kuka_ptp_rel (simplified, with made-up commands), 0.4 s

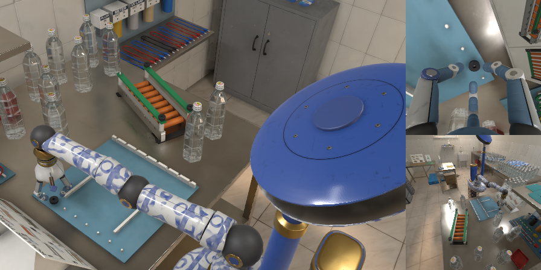R joints -7 83 -10 3 10 92 -21, 722 75 75, 3 1 -100, 89 45 3, 42, tips 0 -29 147, 25 15 146, -25 14 146. Torso joints 582. Base. Camera -135 635 1200, 36 -66 -66, -83 -55 9

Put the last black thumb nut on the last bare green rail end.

PTP_REL {A1 0.48, A2 1.67, A3 0.27, A4 -1.44, A5 0.16, A6 -1.43, A7 -1.04}
GRIP(42.3)
